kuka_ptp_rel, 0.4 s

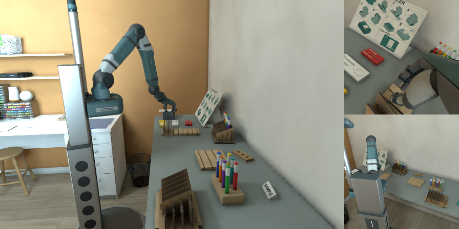R joints -16 35 135 -32 32, 496 161 157, 6 35 -93, 99 -15 0, 16, tips 15 31 125, 21 62 126, 4 62 125. Torso joints 748. Base. Camera 11 -1241 534, 33 91 -26, 94 -35 -2

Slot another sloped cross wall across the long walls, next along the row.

PTP_REL {A1 -0.83, A2 3.15, A3 -1.28, A4 -1.60, A5 0.11}
GRIP(16.1)
